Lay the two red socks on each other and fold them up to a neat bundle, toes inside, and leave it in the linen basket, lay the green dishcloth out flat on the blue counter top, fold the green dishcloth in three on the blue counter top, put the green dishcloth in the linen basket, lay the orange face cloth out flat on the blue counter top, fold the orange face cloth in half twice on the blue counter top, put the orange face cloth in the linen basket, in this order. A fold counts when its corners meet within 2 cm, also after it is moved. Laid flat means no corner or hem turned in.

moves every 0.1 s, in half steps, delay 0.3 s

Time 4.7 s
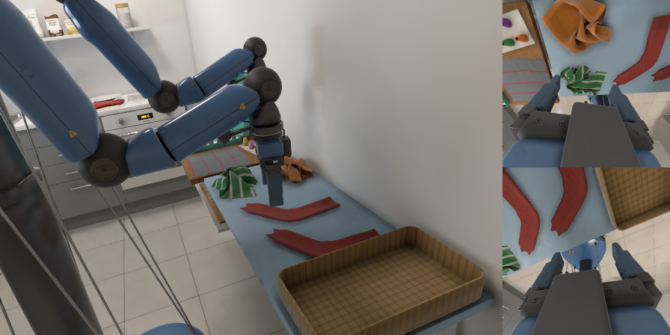C523 R501585412500600500510500400094e428546386 L500576525500600500510500400094e428541498

hold
R500502498500496500500 L496502490
R503504495500490500496 L492506475502498498496
R506508489500482500500 L484512452501494496500
R510510484500472500496 L476518429500490498492
R513514480500464500500 L469522410498488500500
R515516479500460500496 L465524400498488502489
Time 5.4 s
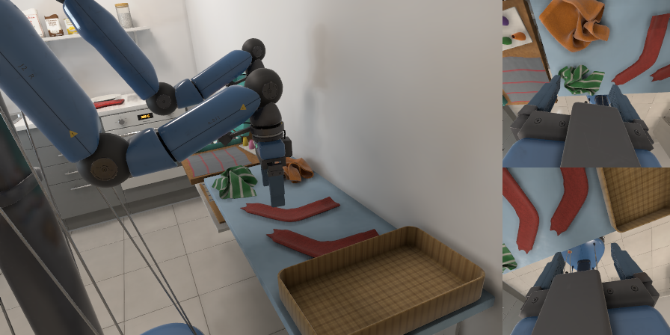C523 R502586411500600500518500402090e428546386 L498577519502600501512500401094e425543495

R516518477500458500500 L467526396499488504500
R516516477500458500497 L467526396498488502496
R515516479500458500500 L465528398500486500500
R517516479500460498496 L465528398500486500497
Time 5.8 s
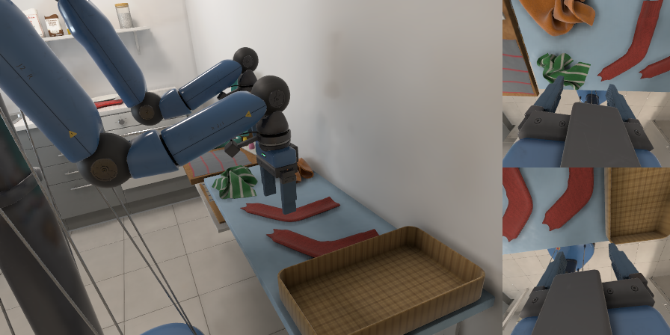C523 R505590406500600500546500411082e430546385 L491583498500600500521500402082e415548487

R517516479500460498500 L465526396498488500500
R515516479500458500497 L467526396498488500496
R515518477500458500500 L467526396498486500500
R515518477500458500496 L467526398498486500497
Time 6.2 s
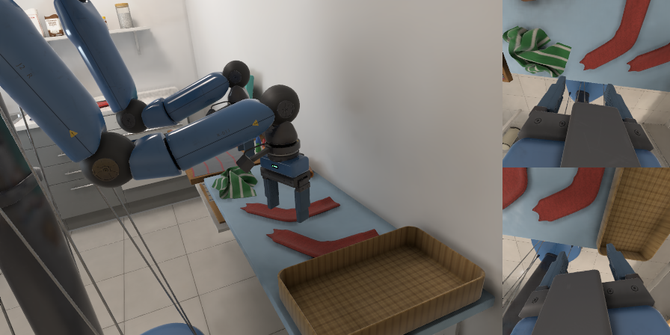C523 R509594402500600500571500430075e432545383 L483589475500600501531501405075e406550481

R517516479500458500500 L467526396498488500500
R517516479500458500496 L465528396500488500496
R515516479500460500500 L465528396500488500500
R515518477500460500497 L467526396498486500497
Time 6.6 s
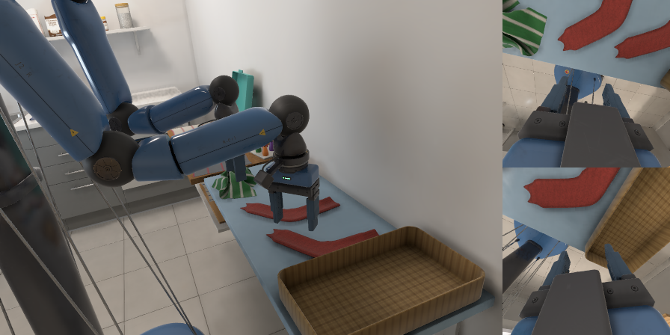C523 R512598397500600500590500457068e434544382 L476595452500600500540500409068e402551478

R515516479500460498500 L469524400498488500500
R515514481500462498500 L470524406498488500500
R512512484500470500500 L477518425498490500500
R506508489500480500500 L485512448498494500500
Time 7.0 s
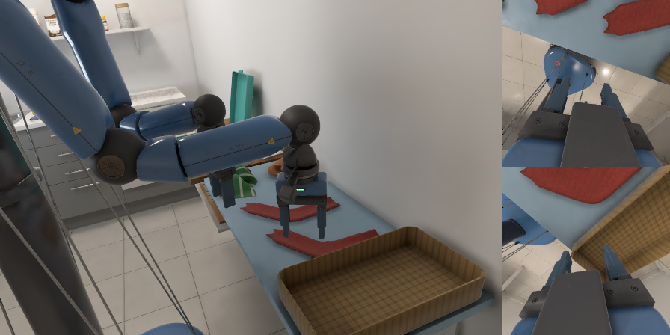C523 R516602392500600500599500486061e437543381 L468601429500600501549501413061e402550473

R503504495500488500500 L493506471
hold
hold
hold
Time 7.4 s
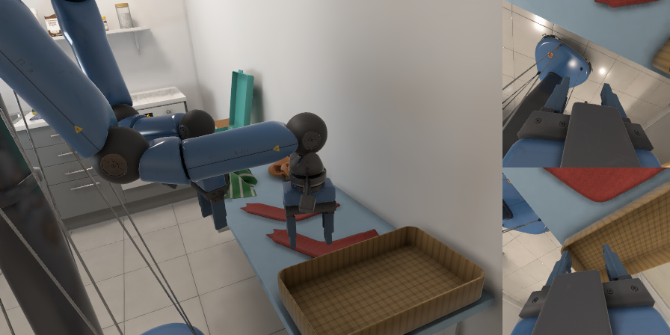C523 R518604389500600500600500504061e439543380 L465604417500600500554500416061e404549469

hold
hold
R500512500e498512500 L500512498e500512500
R500528500e498530500 L500528500e500530500
R500538500e498542500 L500538500e500542500
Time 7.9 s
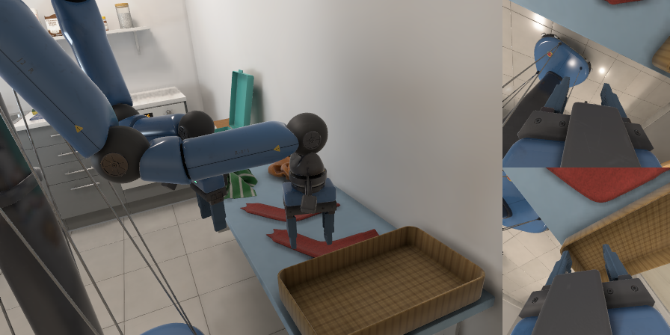C523 R518604390500600500600500504061e439542380 L465604417500600500554500416061e404549469

R500538500e500542500 L500538500e500540500
R500528500e500530500 L500528500e500530500
R500512500e500514500 L500512500e500514500
hold
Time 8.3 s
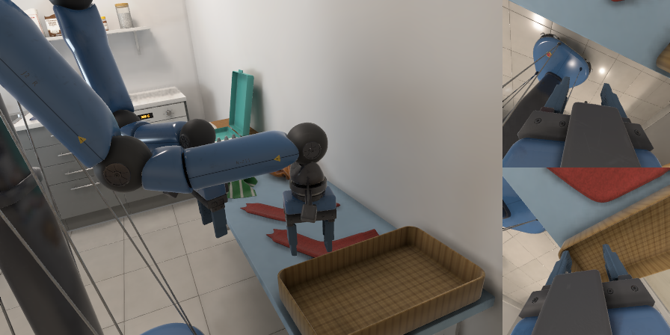C523 R518611389500600500600500504061e439550380 L464611417500600500554500416061e404557469

hold
hold
hold
hold
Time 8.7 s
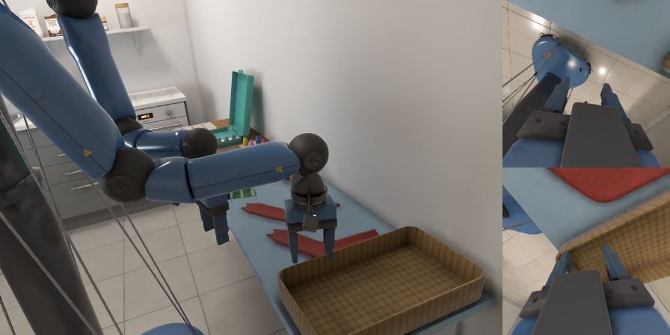C523 R518613389500600500600500504061e439552380 L465613417500600500554500416061e404559469

B503499503
B509498509
B516496515
B522494521
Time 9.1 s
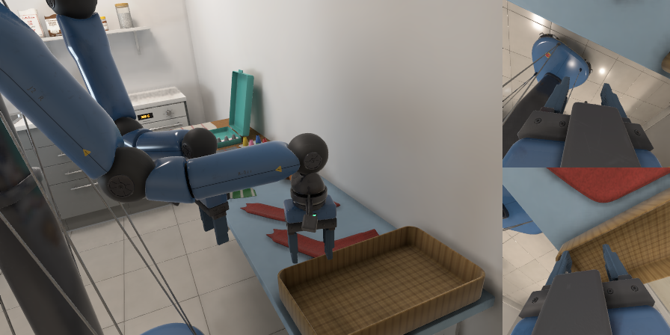C523 R518613390500600500600500504061e439552380 L465613417500600500554500416061e404559469

B527493525
B530492529
B533492531
B534492533
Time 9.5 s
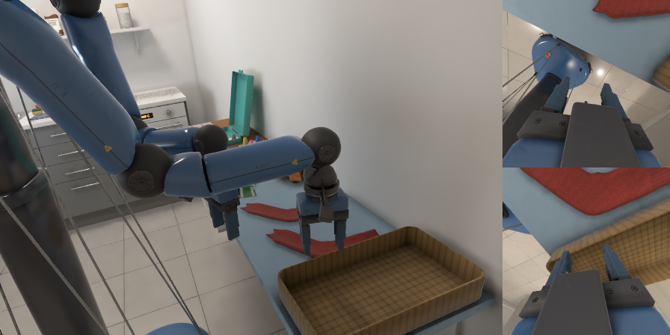C523 R529613397500600500599500510061e451552383 L474613421500600500559500419061e411559470

B533492532
B531492531
B529493528
B525494524
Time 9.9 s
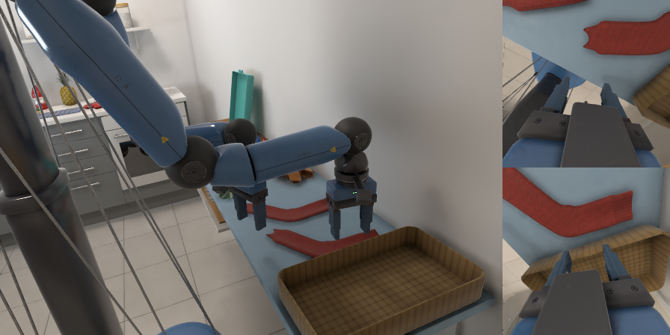C523 R547613411500600500598500520061e470552389 L490613430500600500567500425061e422559471

B520495520
B514496515
B508498508
hold
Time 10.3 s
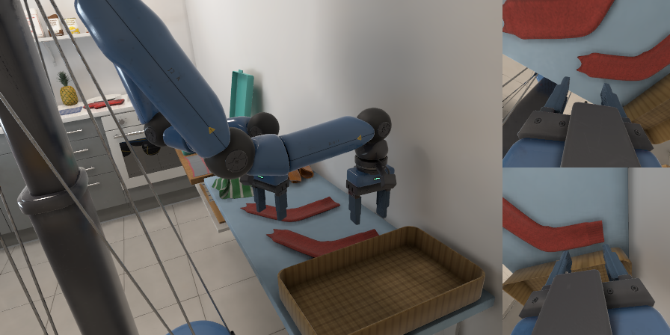C523 R560614423499600500596501528061e485552395 L502613437500600500572500431061e430559473

hold
hold
hold
hold
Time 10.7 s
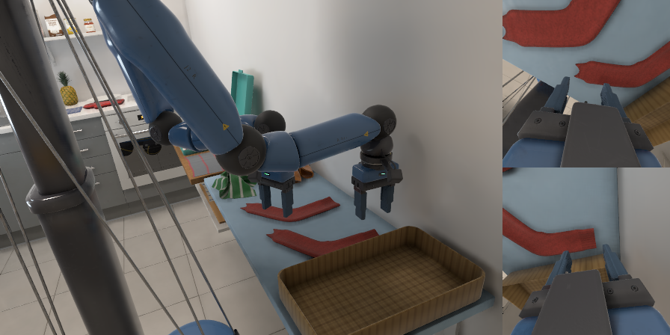C523 R561613425499600500596501529061e487552396 L503613439500600500573500432061e431559474

hold
R502520500500500500490 L502520500500500500490
R499540496500500500476 L500540498500500500475
R499558496 L499558496
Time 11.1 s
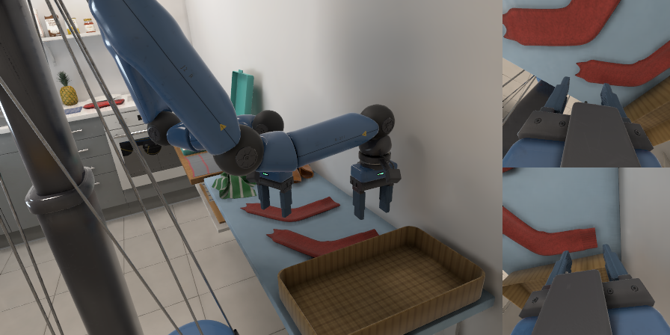C523 R561613425500600500596500529061e487552396 L503613438500600500573500432061e431559474

R503568495500500498473 L501568494500500500477
R503562495 L501562496
R502548498 L502548500
R500532500 L500532500
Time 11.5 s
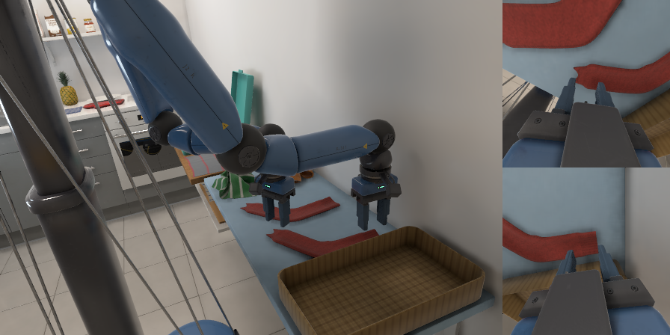C523 R562625424500600500596500529032e489551397 L503625438499600500573501432032e432558473

R500520500 L498520500
L498512500
R498512500
hold
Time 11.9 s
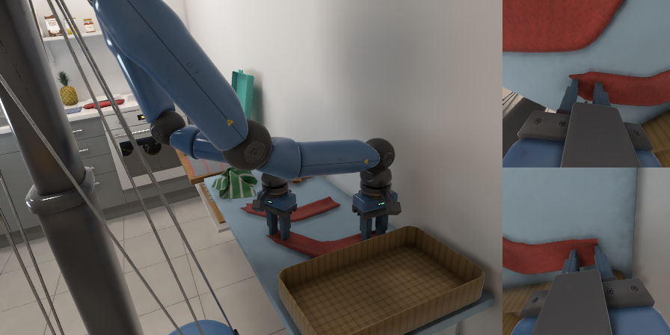C523 R562632424500600500596500529032e491550397 L504632437500600500573500432031e434558473

hold
hold
R498510500500500502490 L498510500500500502490
R496510499500500502490 L498510500500500502490
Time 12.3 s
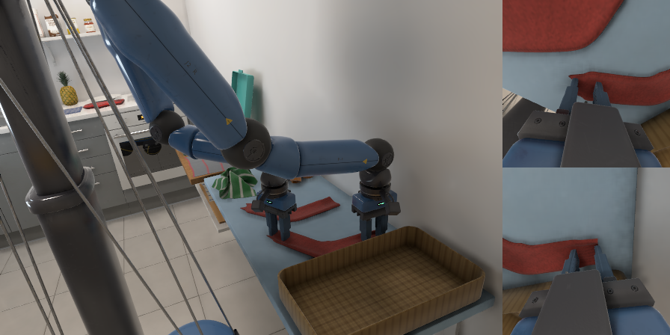C523 R562632424501600500596499529032e491550398 L503632437501600500573499432031e433558473

R496510499500500502490 L500510498500500502490
R489510498 L504510497500500502490
R485510496500500502490 L505510495500500502490
R483510495498500502490 L511510490500500502490
R483510493498500502491 L511508490500500502494
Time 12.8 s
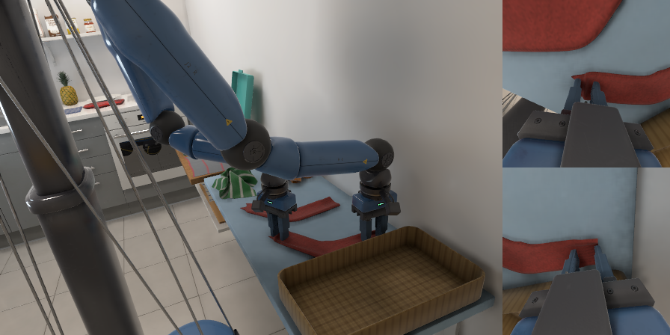C523 R562632424501600500596499529023e490550397 L504632437501600500573499432021e434558472

R487508494500500502494 L507506493500500500495
R491506495500500502495
L500504500
R496506499
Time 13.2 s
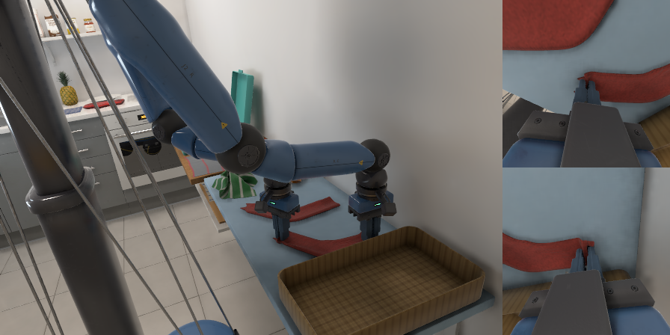C523 R559632424501600500596499529005e487552396 L506632435500600500573500432003e436557471

hold
R496506499498500502490
hold
hold
R494488503 L499486504
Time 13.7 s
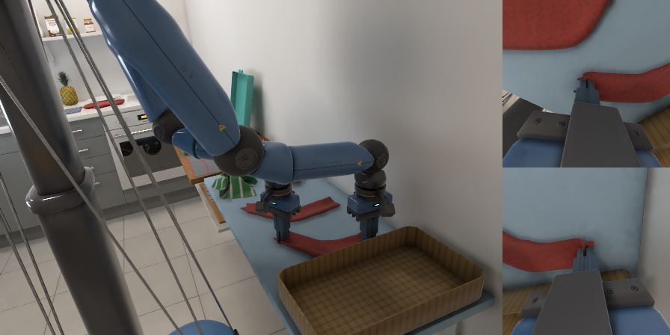C523 R559632423501600500596499529003e487552396 L506632435500600500573500432003e436557471

R492468511 L494468511
R485452535500496500500 L481452532500496500495
R472446561500492500500 L468448552500494500500
R463460585500490500500 L455462570500492502500
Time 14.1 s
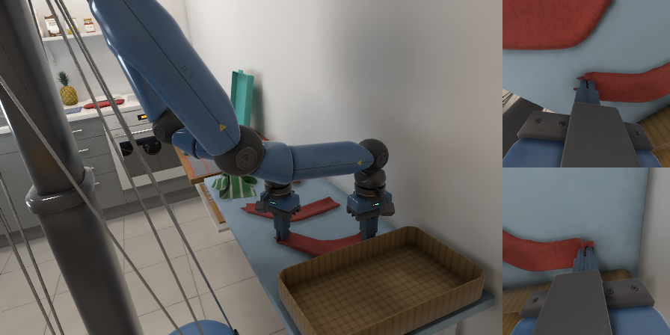C523 R558630424500600500596500529003e485553396 L506630436500600500573500432003e434558472

R459480598500490502500 L451480583500490502500
R462496600500490502500 L452496587500490500500
R465504597500490500500 L455504584502490500500
R468512590500490500500 L460512578502492500500
